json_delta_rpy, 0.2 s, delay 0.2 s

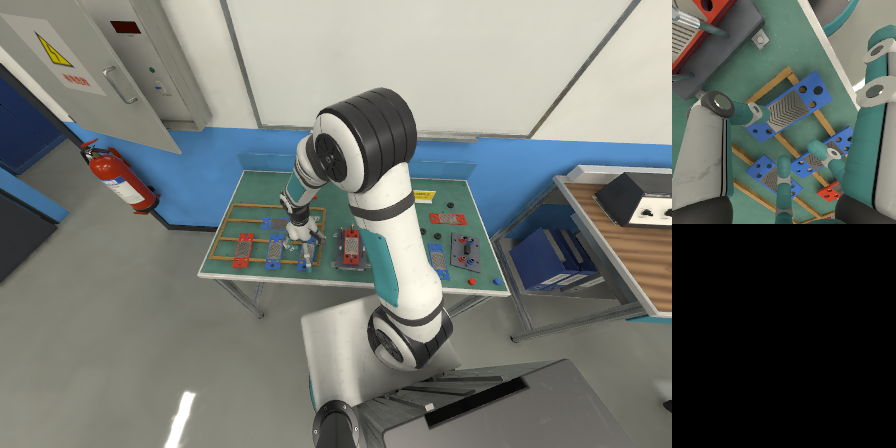R 461 161 89, 0 -1 -100, 36 93 -1, 61, tips 0 -39 140, 113 -37 129, 22 31 140, -23 31 141, -113 -37 129. Base. Camera 11 169 828, 56 -16 -82, -27 -96 0

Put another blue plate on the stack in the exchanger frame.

{"arm": {"position": {"x": -0.2, "y": 0.7, "z": -6.6}}}
